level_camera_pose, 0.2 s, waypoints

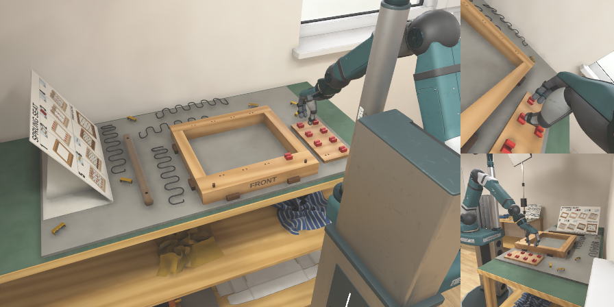R 253 733 1159, -1 100 0, -36 0 93, 33, tips 15 23 124, 21 70 126, 4 71 126. Base. Camera 830, -1 61 79, 100 1 0
R563683540499600500464500593033t500500500i500500500m500500500 B500500500

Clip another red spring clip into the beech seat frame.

R564688540499600501464499593033i501501500
